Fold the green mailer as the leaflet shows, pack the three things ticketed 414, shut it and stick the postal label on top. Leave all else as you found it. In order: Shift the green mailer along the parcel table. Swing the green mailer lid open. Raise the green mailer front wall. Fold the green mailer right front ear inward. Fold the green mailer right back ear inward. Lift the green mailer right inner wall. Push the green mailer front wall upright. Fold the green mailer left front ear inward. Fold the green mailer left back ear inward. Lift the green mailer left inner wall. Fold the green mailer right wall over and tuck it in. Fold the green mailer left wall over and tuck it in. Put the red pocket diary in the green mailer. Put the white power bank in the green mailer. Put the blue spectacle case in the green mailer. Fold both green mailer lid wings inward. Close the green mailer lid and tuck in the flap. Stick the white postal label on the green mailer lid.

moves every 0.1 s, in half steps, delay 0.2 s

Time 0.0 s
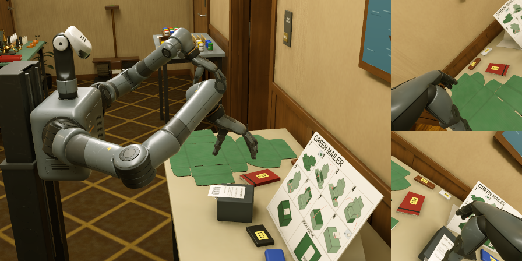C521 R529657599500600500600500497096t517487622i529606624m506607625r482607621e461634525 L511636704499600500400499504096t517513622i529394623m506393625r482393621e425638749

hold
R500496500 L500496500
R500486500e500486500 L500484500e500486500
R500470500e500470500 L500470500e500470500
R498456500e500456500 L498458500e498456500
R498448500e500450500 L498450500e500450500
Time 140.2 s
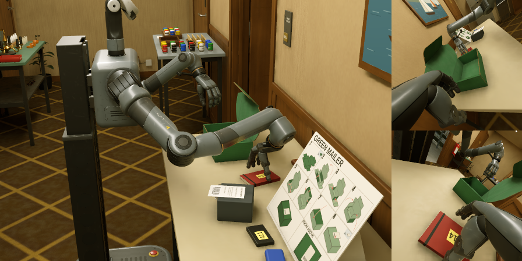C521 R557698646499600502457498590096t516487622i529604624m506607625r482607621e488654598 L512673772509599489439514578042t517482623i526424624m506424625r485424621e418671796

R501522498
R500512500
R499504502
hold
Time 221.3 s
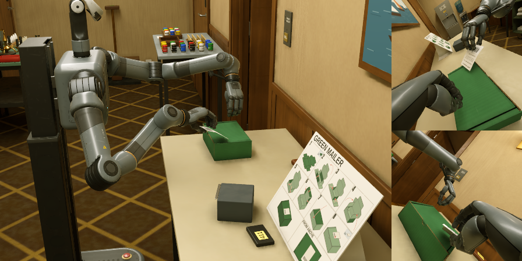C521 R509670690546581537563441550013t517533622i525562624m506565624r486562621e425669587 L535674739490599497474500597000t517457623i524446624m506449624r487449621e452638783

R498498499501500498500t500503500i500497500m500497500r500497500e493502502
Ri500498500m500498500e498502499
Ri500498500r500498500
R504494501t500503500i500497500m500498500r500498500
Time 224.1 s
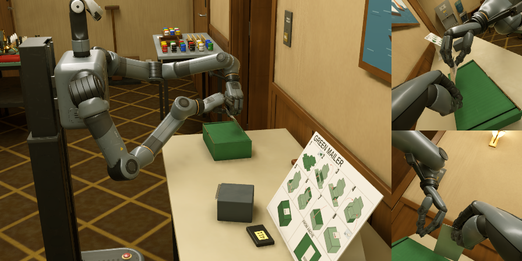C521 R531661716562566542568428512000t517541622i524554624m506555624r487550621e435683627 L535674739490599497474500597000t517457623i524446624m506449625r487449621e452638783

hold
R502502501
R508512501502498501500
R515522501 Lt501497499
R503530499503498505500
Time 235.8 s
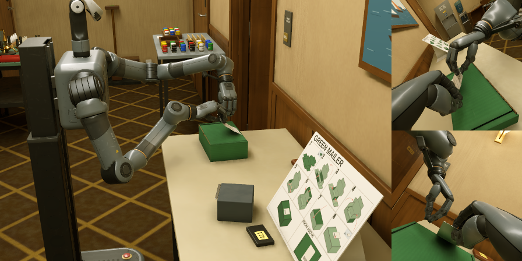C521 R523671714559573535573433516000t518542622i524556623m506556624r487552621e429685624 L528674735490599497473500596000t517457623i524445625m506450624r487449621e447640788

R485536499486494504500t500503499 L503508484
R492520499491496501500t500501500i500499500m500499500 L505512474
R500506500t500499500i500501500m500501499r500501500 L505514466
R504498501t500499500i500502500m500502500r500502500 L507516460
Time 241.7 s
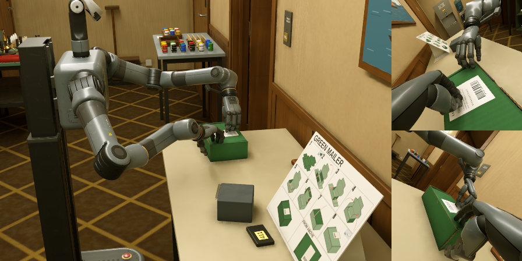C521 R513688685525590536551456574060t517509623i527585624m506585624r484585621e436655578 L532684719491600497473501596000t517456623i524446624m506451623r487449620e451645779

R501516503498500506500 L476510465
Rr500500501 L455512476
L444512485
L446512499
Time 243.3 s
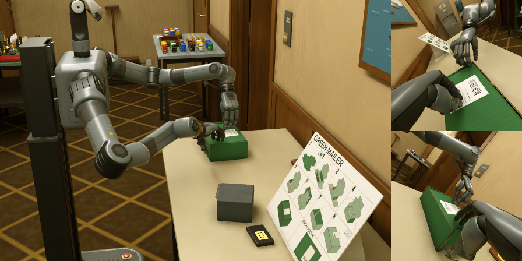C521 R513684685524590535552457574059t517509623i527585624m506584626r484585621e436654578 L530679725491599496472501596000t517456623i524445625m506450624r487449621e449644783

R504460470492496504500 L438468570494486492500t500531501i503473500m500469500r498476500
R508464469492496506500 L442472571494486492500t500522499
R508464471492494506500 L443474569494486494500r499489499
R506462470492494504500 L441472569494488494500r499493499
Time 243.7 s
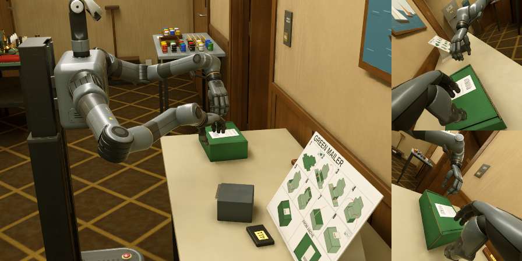C521 R514674679520593530551464578060t517509623i527585624m506584625r484585621e440638572 L518671739498600492463507593048t517485625i527420625m506420625r485424622e435644797

R504462470492496504500 L438472570494488492500e408478547
R506462470492496506500 L440470571494486492500
R506464470492496506500 L441472569494486494500
R506472477494496504500 L455480552495490496500
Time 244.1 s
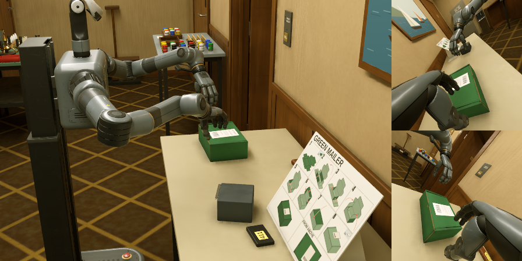C521 R515666672516595525549470582060t517509623i527585624m506585625r484585621e441625569 L505665753505599487455514588059t516491623i527415624m506415625r484415621e416642808

R502488488 L479490525
hold
R503502499 L504502499500500500500
L502502501
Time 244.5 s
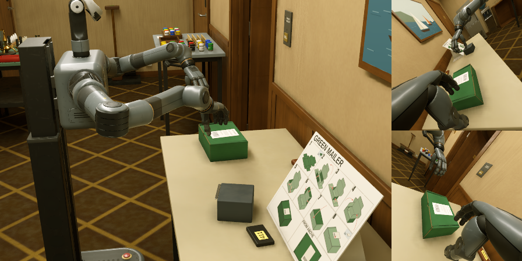C521 R515661668513597523548474584060t517509623i527585624m506585625r484585621e441618568 L498661762509598485450518585059t516491623i527415624m506415625r484415621e400638813

hold
hold
hold
R498500499
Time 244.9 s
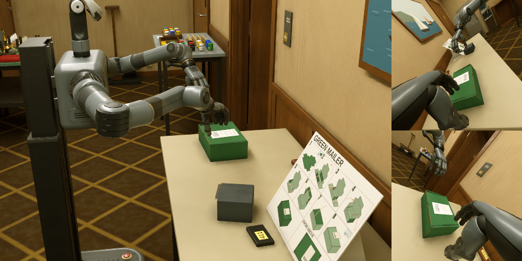C521 R516661668513597523548474584060t517509623i527585624m506585625r484585621e441618568 L498661762509598485450518585059t516491623i527415624m506415625r484415621e401638813

hold
R498498499
hold
hold
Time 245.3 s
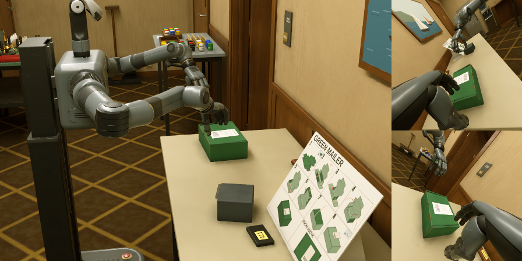C521 R515661668513597523548474584060t517509623i527585624m506585625r484585621e440618568 L498661762509598485450518585059t516491623i527415624m506415625r484415621e401638813

hold
hold
hold
hold
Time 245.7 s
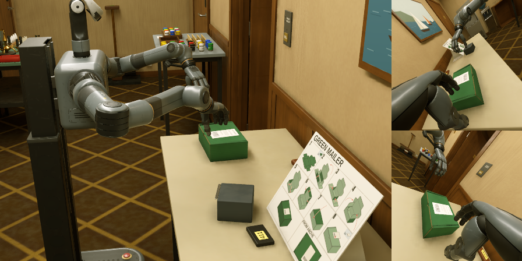C521 R515661668513597523548474584060t517509623i527585624m506585625r484585621e440618568 L498661762509598485450518585059t516491623i527415624m506415625r484415621e401638813

hold
hold
hold
hold
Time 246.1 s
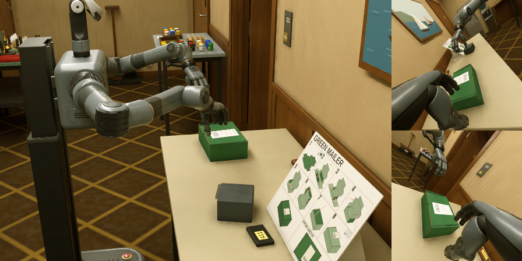C521 R515661668513597523548474584060t517509623i527585624m506585625r484585621e440618568 L498661762509598485450518585059t516491623i527415624m506415625r484415621e401638813

done
